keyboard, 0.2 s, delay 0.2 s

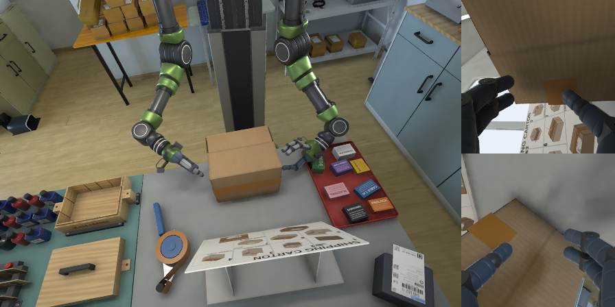R -210 735 489, 61 77 -18, -49 55 68, 60, tips 0 -39 145, 12 38 147, -12 38 146. L 133 719 506, -89 -17 -43, -4 95 -30, 56, tips 0 37 145, 12 -36 147, -12 -36 147. Base. Camera 1611, -8 79 61, 99 11 0

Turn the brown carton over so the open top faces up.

-
